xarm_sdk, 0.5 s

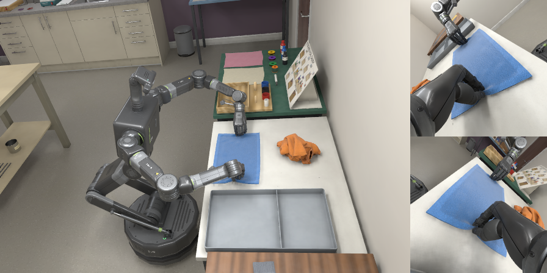R 566 -168 16, -1 9 -100, -4 99 9, 0, tips 16 37 125, 22 50 126, 5 50 125, -12 47 121, -28 49 110. L 548 195 20, 0 -8 -100, -4 100 -8, 0, tips 15 -37 125, 21 -50 126, 4 -49 125, -13 -47 122, -28 -49 109. Base. Camera 801 -1432 1305, -21 76 -61, 98 17 -13
right.set_servo_cartesian([565.6, -167.8, 16.3, 174.7, -0.1, -177.5])
right.set_gripper_position(0)
right.move_thumb(15.7, 37.4, 124.9)
right.move_index(21.5, 50.4, 125.7)
right.move_middle(4.7, 50.4, 125.0)
right.move_ring(-12.4, 47.3, 121.4)
right.move_little(-27.9, 49.1, 109.7)
left.set_servo_cartesian([548.2, 195.0, 20.1, -175.2, -0.5, -177.6])
left.set_gripper_position(0)
left.move_thumb(14.8, -36.7, 125.1)
left.move_index(21.0, -50.3, 125.6)
left.move_middle(4.0, -49.3, 124.9)
left.move_ring(-12.6, -46.9, 121.8)
left.move_little(-28.0, -49.0, 109.3)
base.move(0.0, 0.0, 0.0)

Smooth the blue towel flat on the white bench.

right.set_servo_cartesian([565.1, -168.7, 14.9, 167.9, -0.1, -177.4])
right.move_thumb(19.4, 74.2, 105.4)
right.move_index(18.6, 29.3, 115.7)
right.move_middle(4.5, 41.4, 120.3)
right.move_ring(-12.4, 47.2, 121.4)
right.move_little(-27.8, 49.0, 109.7)
left.set_servo_cartesian([549.4, 176.0, 61.6, -172.6, 0.0, -177.6])
left.move_thumb(19.4, -73.9, 106.2)
left.move_index(18.8, -29.2, 115.6)
left.move_middle(4.8, -41.2, 120.3)
left.move_ring(-12.6, -46.6, 121.8)
left.move_little(-27.9, -49.7, 109.3)
base.move(-0.1, -0.1, 0.0)
